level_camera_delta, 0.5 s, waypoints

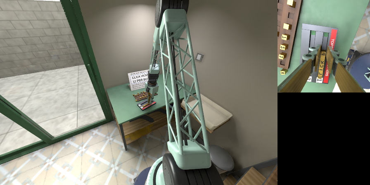R 128 753 746, 0 100 0, 57 0 -82, 19. Base. Camera 804, 0 64 77, 100 0 0

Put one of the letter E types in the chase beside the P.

R499481590499507500500 B500500500
